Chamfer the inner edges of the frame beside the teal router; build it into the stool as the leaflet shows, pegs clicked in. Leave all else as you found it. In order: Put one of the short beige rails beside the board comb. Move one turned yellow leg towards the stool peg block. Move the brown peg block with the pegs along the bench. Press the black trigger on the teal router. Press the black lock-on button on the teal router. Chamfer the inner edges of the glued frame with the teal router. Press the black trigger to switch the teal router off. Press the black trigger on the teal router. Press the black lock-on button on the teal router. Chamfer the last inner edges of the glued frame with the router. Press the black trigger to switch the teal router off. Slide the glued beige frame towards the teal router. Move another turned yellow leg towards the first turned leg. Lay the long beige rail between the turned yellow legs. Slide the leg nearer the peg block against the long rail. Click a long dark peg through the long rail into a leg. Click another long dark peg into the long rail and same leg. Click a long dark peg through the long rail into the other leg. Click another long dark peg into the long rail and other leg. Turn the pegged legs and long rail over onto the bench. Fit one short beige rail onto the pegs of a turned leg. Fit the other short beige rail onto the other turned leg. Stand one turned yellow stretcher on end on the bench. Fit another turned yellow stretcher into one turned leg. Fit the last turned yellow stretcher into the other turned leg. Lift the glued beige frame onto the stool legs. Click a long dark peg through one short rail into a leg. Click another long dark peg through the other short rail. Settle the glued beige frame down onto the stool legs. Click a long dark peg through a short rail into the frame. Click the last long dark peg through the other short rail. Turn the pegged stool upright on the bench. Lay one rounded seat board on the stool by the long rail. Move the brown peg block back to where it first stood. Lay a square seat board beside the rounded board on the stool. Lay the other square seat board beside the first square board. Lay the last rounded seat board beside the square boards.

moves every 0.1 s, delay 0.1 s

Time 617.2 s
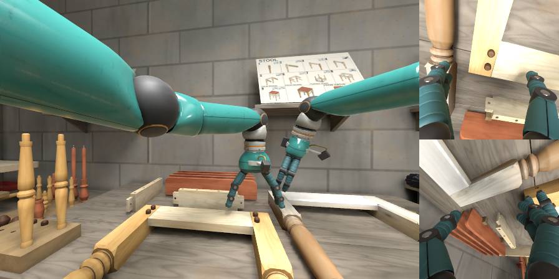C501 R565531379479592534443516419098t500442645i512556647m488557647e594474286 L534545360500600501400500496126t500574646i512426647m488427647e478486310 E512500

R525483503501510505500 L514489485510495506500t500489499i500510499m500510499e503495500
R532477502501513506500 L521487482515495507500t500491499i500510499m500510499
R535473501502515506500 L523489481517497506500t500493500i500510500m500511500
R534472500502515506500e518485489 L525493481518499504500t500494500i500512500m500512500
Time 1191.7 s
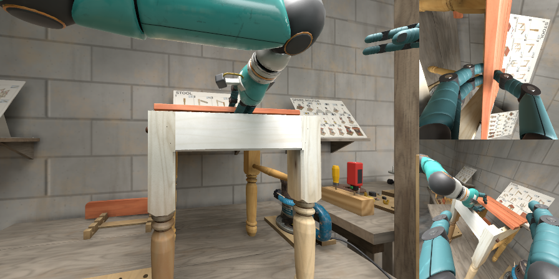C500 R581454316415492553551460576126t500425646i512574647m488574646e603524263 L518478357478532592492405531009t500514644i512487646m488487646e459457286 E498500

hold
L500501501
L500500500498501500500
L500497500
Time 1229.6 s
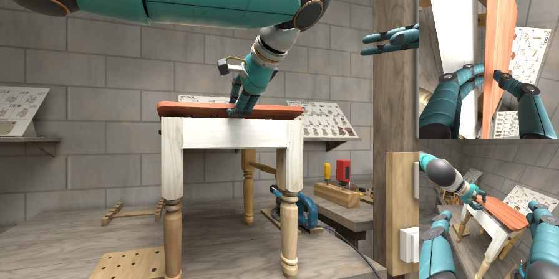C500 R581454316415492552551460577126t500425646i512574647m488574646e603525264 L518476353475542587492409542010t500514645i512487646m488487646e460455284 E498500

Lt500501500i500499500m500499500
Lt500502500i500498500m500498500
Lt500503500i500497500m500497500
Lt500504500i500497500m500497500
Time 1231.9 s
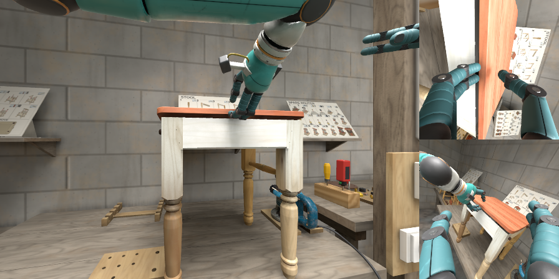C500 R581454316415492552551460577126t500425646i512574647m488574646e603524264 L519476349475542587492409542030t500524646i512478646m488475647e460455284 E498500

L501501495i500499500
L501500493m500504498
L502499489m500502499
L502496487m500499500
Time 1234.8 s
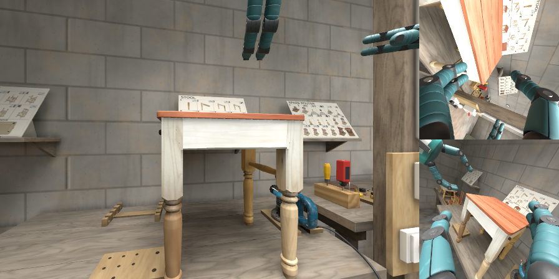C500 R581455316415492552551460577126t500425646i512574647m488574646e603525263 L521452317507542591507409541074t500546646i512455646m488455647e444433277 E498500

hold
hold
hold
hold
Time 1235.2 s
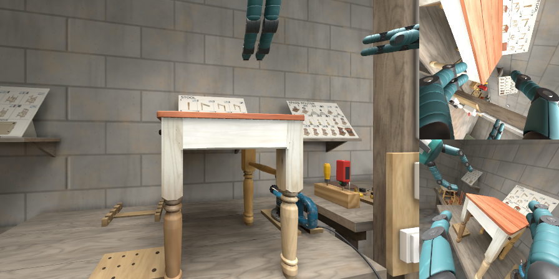C500 R581455316415492552551460577126t500425646i512574647m488574646e603525263 L521452318507542591507409542074t500546646i512455646m488455647e444433277 E498500

hold
hold
hold
hold
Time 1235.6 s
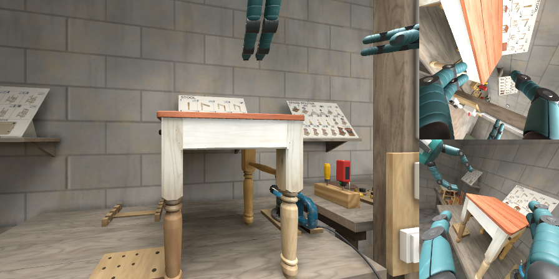C500 R581455316415492552551460577126t500425646i512574647m488574646e603525263 L521452318507542591507409542074t500546646i512455646m488455647e444433277 E498500

done
